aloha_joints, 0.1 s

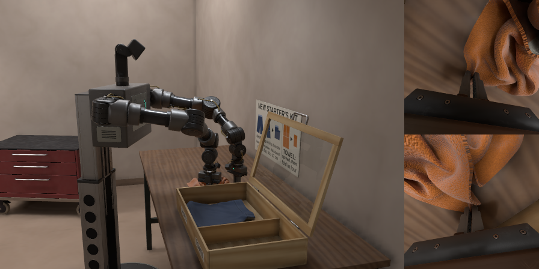R joints 84 -10 -123 76 -58 1 -86, 478 24 16, 0 0 -100, 99 -11 0, 5. L joints 84 8 -125 61 -55 11 14, 604 163 16, 1 0 -100, -72 70 0, 7. Torso joints 795. Base. Camera 747 -1707 717, -17 96 -22, 98 17 -1
[1.469, 0.140, -2.186, 1.069, -0.960, 0.190, 0.250, 0.07, 1.463, -0.169, -2.143, 1.325, -1.008, 0.022, -1.500, 0.05, 0.795, 0.000, 0.000, 0.000]

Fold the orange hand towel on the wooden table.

[1.463, 0.137, -2.188, 1.059, -0.957, 0.194, 0.246, 0.02, 1.459, -0.171, -2.145, 1.318, -1.007, 0.025, -1.505, 0.03, 0.794, 0.000, 0.000, 0.000]
